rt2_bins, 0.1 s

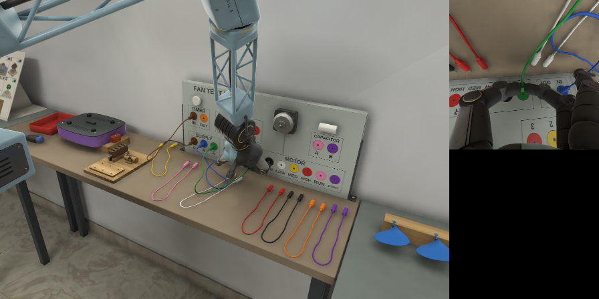R 744 -358 62, 62 0 -78, 16 98 13, 5, tips 0 -18 159, 30 103 172, 0 10 161, -30 103 172. Camera -171 -590 601, 84 29 -45, 34 -94 2

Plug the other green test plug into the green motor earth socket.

0 130 127 128 128 128 129 255 128 126 130 128 126 129 128 131 131 128 125 130
